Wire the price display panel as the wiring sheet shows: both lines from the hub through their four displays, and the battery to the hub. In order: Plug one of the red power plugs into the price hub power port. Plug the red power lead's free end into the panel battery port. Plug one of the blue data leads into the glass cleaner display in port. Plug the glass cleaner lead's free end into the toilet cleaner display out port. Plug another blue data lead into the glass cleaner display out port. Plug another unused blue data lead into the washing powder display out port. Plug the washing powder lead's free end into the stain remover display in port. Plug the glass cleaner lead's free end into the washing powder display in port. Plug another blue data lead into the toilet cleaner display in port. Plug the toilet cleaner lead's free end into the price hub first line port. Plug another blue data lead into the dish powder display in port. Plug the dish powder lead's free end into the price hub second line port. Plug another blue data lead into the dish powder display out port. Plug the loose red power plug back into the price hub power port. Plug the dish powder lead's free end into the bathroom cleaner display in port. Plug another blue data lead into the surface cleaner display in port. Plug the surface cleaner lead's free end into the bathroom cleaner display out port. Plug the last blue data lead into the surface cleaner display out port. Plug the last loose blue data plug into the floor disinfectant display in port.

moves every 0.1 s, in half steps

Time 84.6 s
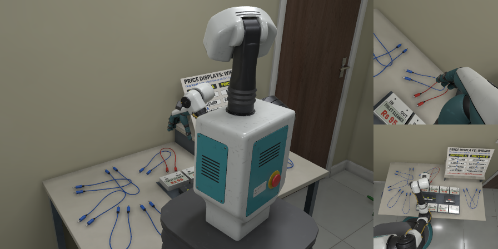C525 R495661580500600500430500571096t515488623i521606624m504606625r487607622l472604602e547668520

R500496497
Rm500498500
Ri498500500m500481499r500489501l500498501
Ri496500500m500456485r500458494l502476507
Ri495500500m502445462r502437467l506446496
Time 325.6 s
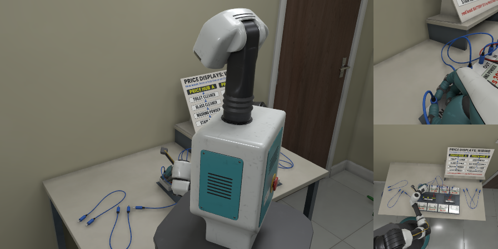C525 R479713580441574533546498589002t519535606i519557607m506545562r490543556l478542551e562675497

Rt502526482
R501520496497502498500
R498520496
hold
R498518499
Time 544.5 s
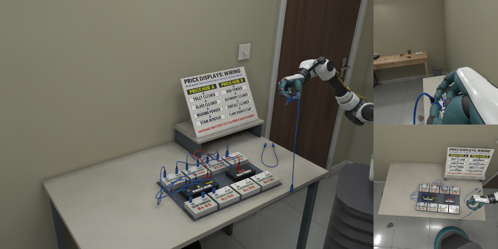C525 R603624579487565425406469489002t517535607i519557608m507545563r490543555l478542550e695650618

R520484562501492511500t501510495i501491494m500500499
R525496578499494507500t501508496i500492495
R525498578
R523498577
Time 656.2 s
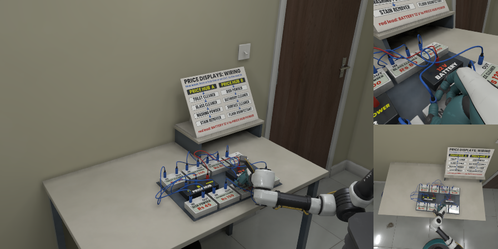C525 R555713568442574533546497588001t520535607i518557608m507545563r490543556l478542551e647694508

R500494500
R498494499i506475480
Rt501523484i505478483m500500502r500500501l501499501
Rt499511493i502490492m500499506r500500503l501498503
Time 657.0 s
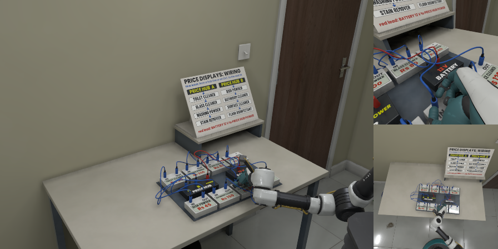C525 R555713568442574534547496588009t517530607i518564608m506544571r490540565l479539559e646694508

Rt500499500i500501500m500500502r500500502
Rm500500502
R505490497m500500502
R512482491
R520470488
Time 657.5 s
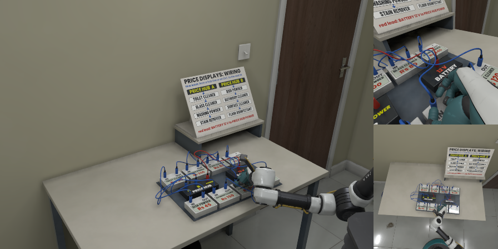C525 R556712568442574534547496588009t518530607i518565608m506543574r490540566l479539559e647694508

R526462483
R521466486
hold
hold
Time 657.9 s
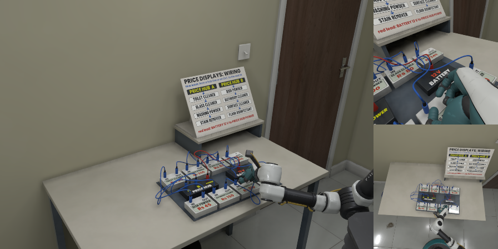C525 R560706565442574533546497588009t518530607i518565608m506543574r490540566l479539559e651694509

hold
hold
hold
R502474494t500497500i500502500
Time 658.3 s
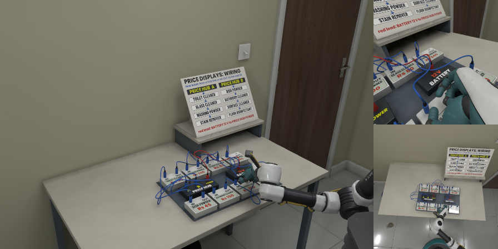C525 R560706565442574533547496588009t518530607i518565608m506543574r490540566l479539559e651694509

R499448492499498502500t498487501i498512500
R489422489496496505500
R480410484492492507500
R471402482491490508500t500497499
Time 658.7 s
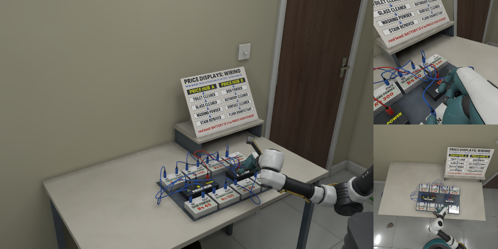C525 R557690563438573528543501590028t516517608i516576608m506543574r490540566l479539559e647692513

R465400480491488508500
R463402479491484508500
R463406479492482507500
R466410478494480508500
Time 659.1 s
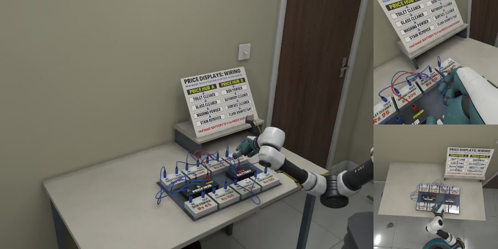C525 R549671558432571516532509594028t516517607i516577608m506543574r490540566l479539559e636687517

R467422477494480508500
R473452479497482508500
R480482484498488506500
R490496490499492504500
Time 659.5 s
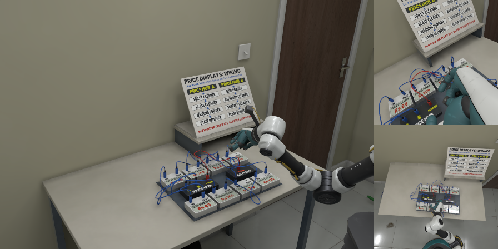C525 R543663555427568507522513597028t516517607i516577608m506543574r490540566l479539559e630684519

hold
hold
hold
hold
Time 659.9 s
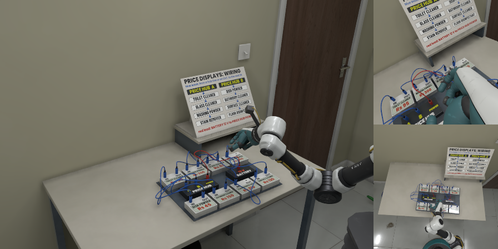C525 R543663555427568506520513597028t516517607i516577608m506543574r490540566l479539559e630683519

hold
hold
hold
hold
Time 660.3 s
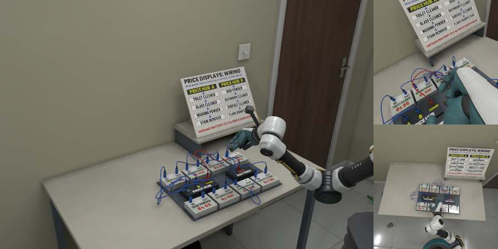C525 R543663555427568506520513597028t516517607i516577608m506543574r490540566l479539559e630684519

hold
hold
hold
hold
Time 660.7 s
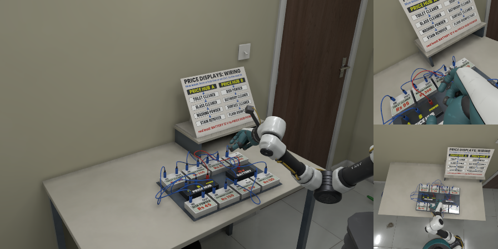C525 R543663555427568506520513597028t516517607i516577608m506543574r490540566l479539559e630684519

done
